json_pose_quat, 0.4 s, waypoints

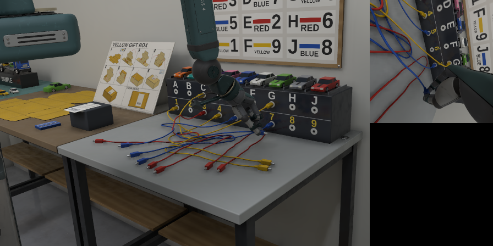R 612 -25 56, 28 -44 -86, 83 55 -1, 0, tips 15 37 124, 16 58 126, 7 44 64. Base. Camera -28 -909 407, 41 87 -28, 89 -44 -7
{"arm": {"position": [0.612, -0.025, 0.056], "rotation": [0.235, 0.454, 0.849, -0.130], "gripper": 0.000, "thumb": [0.015, 0.037, 0.124], "index": [0.016, 0.058, 0.126], "middle": [0.007, 0.044, 0.064]}, "base": [0.000, 0.000, 0.000]}

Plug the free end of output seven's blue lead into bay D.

{"arm": {"position": [0.611, -0.011, 0.064], "rotation": [0.243, 0.419, 0.863, -0.141], "thumb": [0.016, 0.049, 0.120], "index": [0.018, 0.043, 0.121], "middle": [0.006, 0.045, 0.063]}}
